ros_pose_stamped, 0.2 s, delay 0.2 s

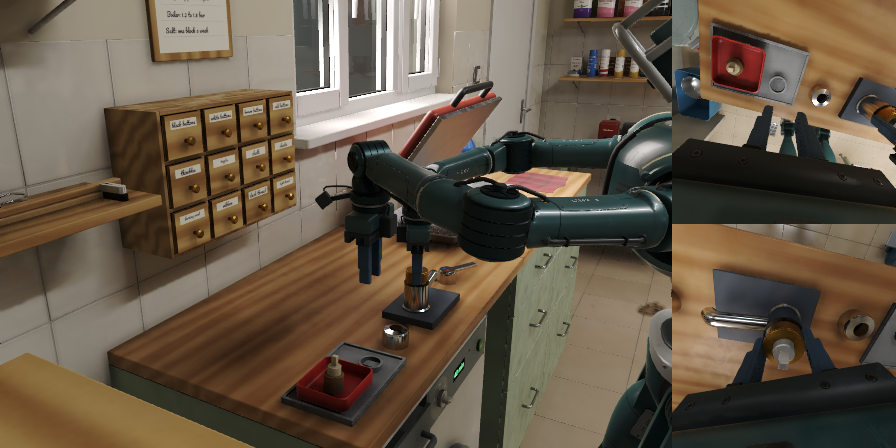R 512 7 102, 0 0 -100, -30 96 0, 47. L 531 242 193, 0 -1 -100, -6 -100 1, 30. Base. Camera 177 1167 608, 39 -87 -31, -91 -41 -2
right_pose: {position: {x: 0.5125, y: 0.0066, z: 0.1017}, orientation: {x: -0.149, y: 0.989, z: -0.001, w: 0.002}}
right_gripper: {position: 0.0469}
left_pose: {position: {x: 0.5307, y: 0.2419, z: 0.1934}, orientation: {x: 0.999, y: -0.031, z: 0.002, w: 0.006}}
left_gripper: {position: 0.0298}
base: {forward: 0.0000, left: 0.0000, turn_left: 0.000}

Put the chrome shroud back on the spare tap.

right_pose: {position: {x: 0.5114, y: 0.0054, z: 0.1026}, orientation: {x: 0.302, y: 0.953, z: 0.003, w: -0.001}}
right_gripper: {position: 0.0376}
left_pose: {position: {x: 0.5306, y: 0.2415, z: 0.1936}, orientation: {x: 0.999, y: -0.031, z: 0.001, w: 0.006}}
